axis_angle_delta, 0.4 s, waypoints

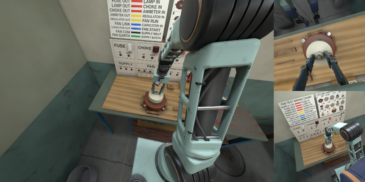R 443 83 180, -1 -1 -100, -1 100 -1, 44. Base. Camera -6 149 721, 61 12 -78, 19 -98 0

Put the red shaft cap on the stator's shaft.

position: 0.1 -1.1 3.7
base: 0.0 0.0 0.0
